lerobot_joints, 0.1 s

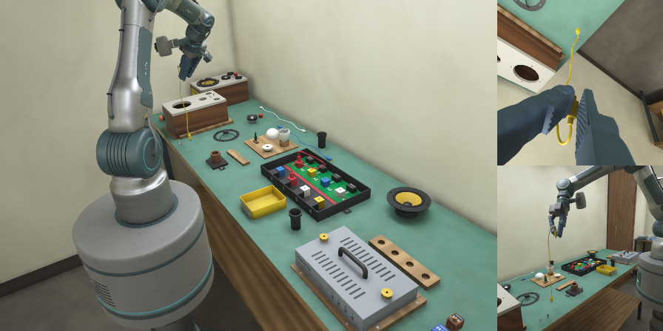R joints -26 27 90 36 58 -85, 527 376 355, -8 52 -85, -100 -7 5, 9. Torso joints 253. Base. Camera -368 -791 784, 62 60 -51, 65 -75 -10
{"j1.pos": -25.6, "j2.pos": 26.7, "j3.pos": 90.3, "j4.pos": 35.9, "j5.pos": 58.4, "j6.pos": -85.4, "grip.pos": 10, "t1.pos": 253.0, "forward.pos": 0.0, "left.pos": 0.0, "turn_left.pos": 0.0}

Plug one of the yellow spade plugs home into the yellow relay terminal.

{"j1.pos": -25.6, "j2.pos": 26.7, "j3.pos": 90.3, "j4.pos": 35.9, "j5.pos": 58.3, "j6.pos": -85.4, "grip.pos": 0, "t1.pos": 253.0, "forward.pos": 0.0, "left.pos": 0.1, "turn_left.pos": 0.0}
